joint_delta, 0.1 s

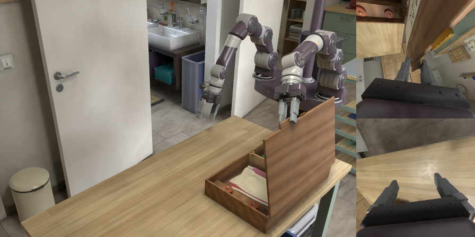R joints -1 27 21 96 2 14 -91, 549 -180 138, 38 1 -92, -92 0 -38, 94. L joints 6 41 -2 61 -34 38 13, 708 330 379, 65 41 -65, -15 90 41, 29. Torso joints 775. Base. Camera 1702 842 953, -61 -64 -47, -73 69 0

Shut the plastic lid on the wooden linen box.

R500500500500501500499501 L469499506505470516512500 B500500500
